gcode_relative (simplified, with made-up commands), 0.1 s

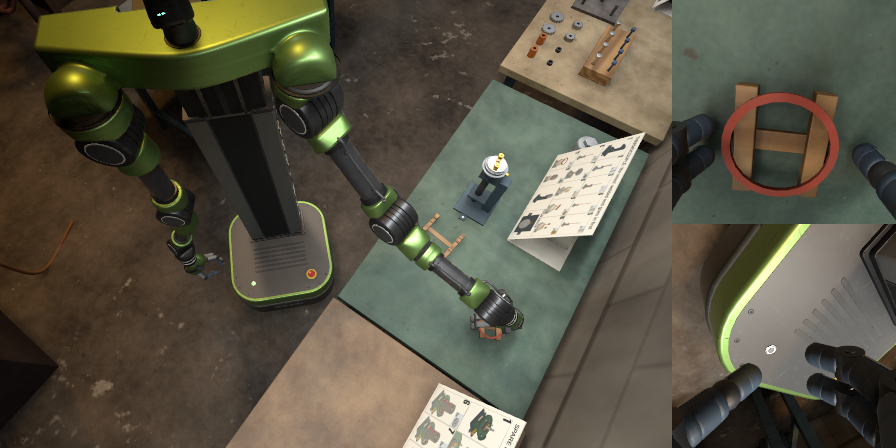R 100 -253 403, -4 54 -84, -72 57 40, 29, tips 0 -24 145, 12 23 147, -12 23 146. L 565 683 761, 1 0 -100, 27 96 1, 94, tips 0 56 145, 12 -55 147, -12 -55 147. Base. Camera 697 193 2042, -40 5 -92, 16 99 -2

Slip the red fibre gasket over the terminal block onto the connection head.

T1 G91 G1 X0.0 Y0.0 Z0.0 A0.0 B0.0 C0.0 S28.9
T2 G91 G1 X0.0 Y0.0 Z0.0 A0.0 B0.0 C0.0 S83.2
